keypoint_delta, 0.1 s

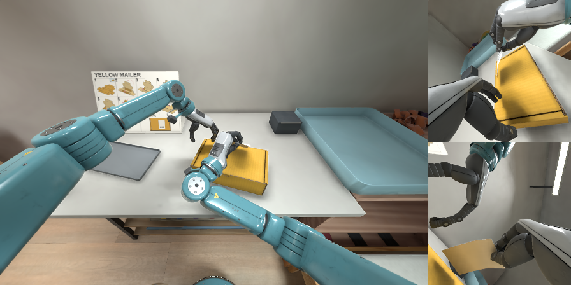R 79 335 371, 64 48 60, 15 -85 51, 0, tips 15 39 124, 22 50 126, 4 51 125. L -46 391 454, -7 100 -1, -99 -7 -16, 66, tips 16 -6 124, 21 -88 125, 4 -87 125. Base. Head 0 42. Camera 1428, 0 67 74, 100 0 0

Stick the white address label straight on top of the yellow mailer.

R500500500500500501500500501t502509497i499493498m500496498 L500500500495500499504501501t500500500i500500500m500500500 B500500500 E501500
